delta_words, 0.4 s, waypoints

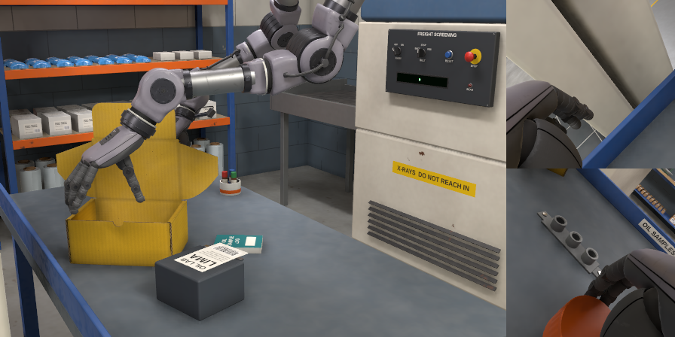R -240 440 1738, 0 100 1, -69 1 -73, 60, tips 15 8 124, 24 82 125, 5 83 125, -11 40 59, -27 38 54. L -266 326 1018, 0 100 0, 94 0 34, 96, tips 15 12 123, 26 -105 124, 5 -106 125, -16 -106 122, -40 -102 103. Base. Camera 505, 0 26 97, 100 1 0

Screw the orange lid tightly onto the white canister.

R right 16 up 14 near 10 ccw 9 close 15t503538492i498479497m500480495r500501499l500501498 L right 0 B500500500
